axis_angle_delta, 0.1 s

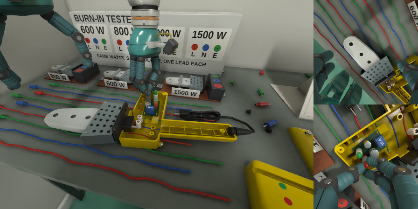R 468 114 61, -11 -1 -99, -90 43 10, 0, tips 0 -8 145, 12 8 147, -12 2 144. L 366 272 147, -1 0 -100, 80 -60 0, 110, tips 0 64 146, 12 -63 147, -12 -63 147. Base. Head 14 40. Camera 190 20 246, 75 18 -64, 23 -97 0

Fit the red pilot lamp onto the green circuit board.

right position: 0.0 0.0 -0.5; thumb: 0.0 -0.2 0.0; index: 0.0 0.0 0.0; middle: 0.0 0.1 0.0
left position: 0.0 0.0 0.0; gripper: 10.9; thumb: 0.0 0.0 0.0; index: 0.0 -0.1 0.1; middle: 0.0 0.0 0.0
base: 0.0 0.0 0.0
